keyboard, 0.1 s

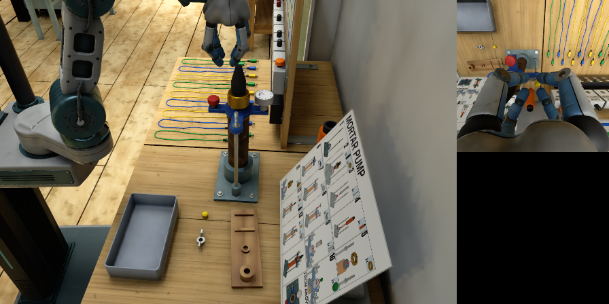R -9 443 843, -1 100 0, 77 1 64, 28, tips 0 -23 158, 23 0 157, 0 23 158, -23 0 157. Base. Camera 794, -1 67 74, 100 1 0

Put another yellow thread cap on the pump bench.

> d7 f15 w3
